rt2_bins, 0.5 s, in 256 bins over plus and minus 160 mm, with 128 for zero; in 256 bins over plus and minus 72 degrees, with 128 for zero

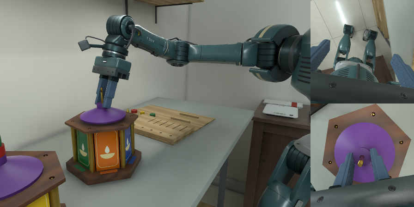R 586 -331 189, 31 9 -95, 26 -96 0, 29. L 351 26 452, 0 0 -100, 0 -100 0, 110. Base. Camera 749 263 345, -46 -85 -26, -88 48 1

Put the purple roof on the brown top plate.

0 128 128 126 128 129 129 151 128 128 128 128 128 128 0 128 128 128
